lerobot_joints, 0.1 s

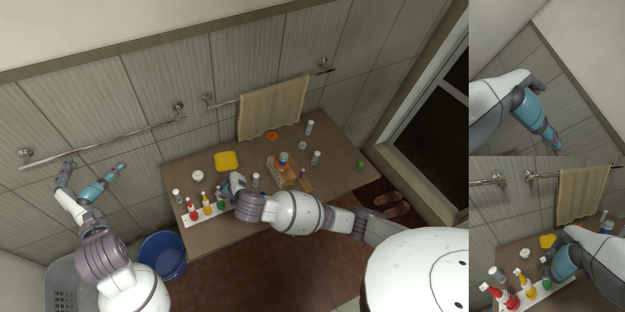R joints 49 17 -56 116 -6 -95 110, 653 79 167, 36 43 -83, 74 -67 -3, 3, tips 20 42 153, 24 74 155, 9 56 78. L joints 35 20 23 132 24 -68 88, 681 407 525, 85 -52 -10, -52 -86 3, 119, tips 21 13 152, 30 -130 154, 6 -130 154. Torso joints 506. Base. Camera 176 224 1106, 53 -23 -82, -42 -91 -2
{"right_j1.pos": 49.5, "right_j2.pos": 17.2, "right_j3.pos": -55.6, "right_j4.pos": 115.7, "right_j5.pos": -6.3, "right_j6.pos": -95.0, "right_j7.pos": 110.0, "right_grip.pos": 2, "right_thumb_x.pos": 20.4, "right_thumb_y.pos": 42.3, "right_thumb_z.pos": 153.1, "right_index_x.pos": 23.8, "right_index_y.pos": 74.3, "right_index_z.pos": 155.0, "right_middle_x.pos": 8.9, "right_middle_y.pos": 56.2, "right_middle_z.pos": 78.3, "left_j1.pos": 34.9, "left_j2.pos": 19.6, "left_j3.pos": 22.9, "left_j4.pos": 132.5, "left_j5.pos": 24.3, "left_j6.pos": -68.3, "left_j7.pos": 88.4, "left_grip.pos": 100, "left_thumb_x.pos": 21.4, "left_thumb_y.pos": 13.5, "left_thumb_z.pos": 151.9, "left_index_x.pos": 29.9, "left_index_y.pos": -129.6, "left_index_z.pos": 153.6, "left_middle_x.pos": 5.8, "left_middle_y.pos": -130.1, "left_middle_z.pos": 154.5, "t1.pos": 505.8, "forward.pos": 0.0, "left.pos": 0.0, "turn_left.pos": 0.0}

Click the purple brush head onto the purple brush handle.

{"right_j1.pos": 49.4, "right_j2.pos": 18.7, "right_j3.pos": -54.3, "right_j4.pos": 119.1, "right_j5.pos": -5.1, "right_j6.pos": -97.0, "right_j7.pos": 109.0, "right_grip.pos": 13, "right_thumb_x.pos": 21.4, "right_thumb_y.pos": 32.9, "right_thumb_z.pos": 153.1, "right_index_x.pos": 22.9, "right_index_y.pos": 83.0, "right_index_z.pos": 154.9, "right_middle_x.pos": 8.9, "right_middle_y.pos": 56.0, "right_middle_z.pos": 85.0, "left_j1.pos": 34.9, "left_j2.pos": 19.6, "left_j3.pos": 22.8, "left_j4.pos": 132.5, "left_j5.pos": 24.3, "left_j6.pos": -68.3, "left_j7.pos": 88.4, "left_grip.pos": 100, "left_thumb_x.pos": 21.3, "left_thumb_y.pos": 13.5, "left_thumb_z.pos": 151.9, "left_index_x.pos": 29.9, "left_index_y.pos": -129.5, "left_index_z.pos": 153.6, "left_middle_x.pos": 5.8, "left_middle_y.pos": -130.0, "left_middle_z.pos": 154.5, "t1.pos": 505.9, "forward.pos": 0.0, "left.pos": 0.0, "turn_left.pos": 0.0}
